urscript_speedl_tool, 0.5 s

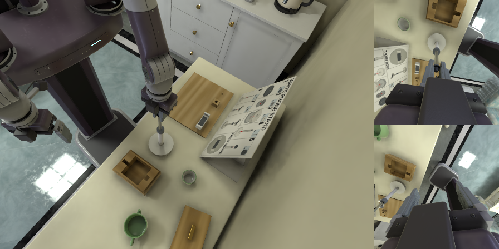R -340 600 245, 1 100 0, -100 1 -1, 94. L -31 618 346, -1 100 -1, -86 0 51, 16. Base. Camera 1694, 8 89 45, 100 -9 0

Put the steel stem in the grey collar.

speedl(in_tool([0.000, 0.000, 0.000, 0.00, 0.00, 0.00]), a=5) # right
rq_move(0) # right
speedl(in_tool([-0.003, 0.000, 0.005, 0.00, 0.00, 0.00]), a=5) # left
rq_move(255) # left
set_base([0.000, 0.000, 0.000])
